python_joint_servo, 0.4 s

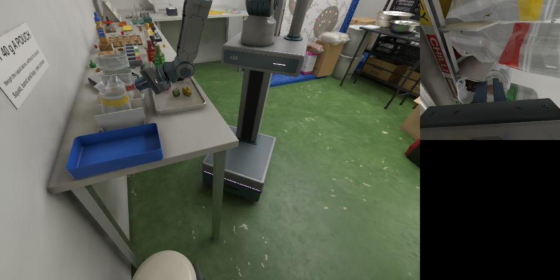R joints 5 62 -24 119 36 -55 98, 513 -366 896, 45 -82 -35, 31 -22 92, 11. Torso joints 602. Base. Camera 1029 191 1236, -69 -30 -66, -40 92 0
arm.servo_j([0.093, 1.084, -0.424, 2.078, 0.633, -0.957, 1.708])
arm.gripper.move(0.011)
torso.move(0.602)
base.move(0.000, 0.000, 0.000)

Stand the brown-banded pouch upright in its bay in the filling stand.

arm.servo_j([0.106, 0.988, -0.448, 2.101, 0.555, -0.853, 1.691])
